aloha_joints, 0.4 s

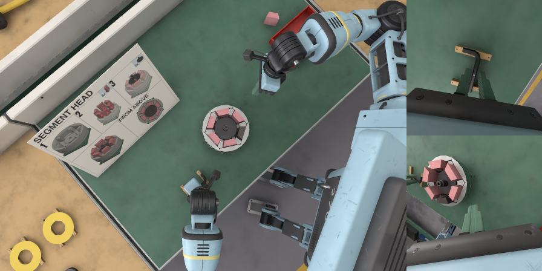R joints 41 77 -21 127 -88 82 -147, 372 -332 160, 13 32 -94, 16 -94 -30, 0. L joints 82 21 -83 97 -118 85 -46, 459 37 23, 11 -7 -99, -85 51 -13, 19. Torso joints 479. Base. Camera 470 -53 1042, 3 -10 -99, -96 -30 0
[1.432, 0.359, -1.456, 1.689, -2.058, 1.482, -0.798, 0.17, 0.722, 1.344, -0.371, 2.209, -1.538, 1.435, -2.567, 0.00, 0.479, 0.000, 0.000, 0.000]

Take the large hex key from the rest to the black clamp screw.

[1.314, 0.553, -1.454, 1.948, -2.451, 1.230, -0.674, 0.17, 0.723, 1.346, -0.370, 2.208, -1.536, 1.435, -2.569, 0.00, 0.478, 0.000, 0.000, 0.000]
